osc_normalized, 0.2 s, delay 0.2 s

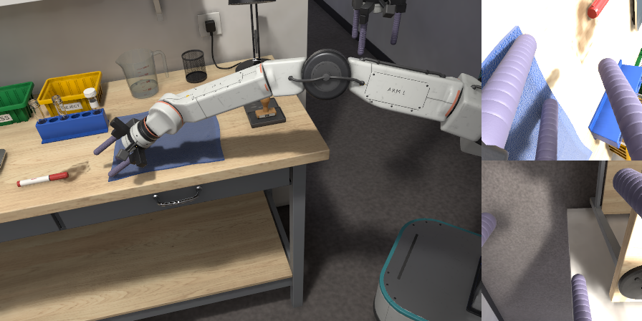R 435 24 1110, 0 0 -100, 0 100 0, 116. L 919 648 937, 69 44 -58, 49 31 82, 66. Camera 97 1112 1605, 48 -61 -64, -83 -56 -9

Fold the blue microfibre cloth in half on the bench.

[-0.002, -0.002, 0.001, 0.000, 0.000, 0.000, -1.00, 0.000, -0.008, -0.005, 0.000, 0.000, 0.000, -0.13]
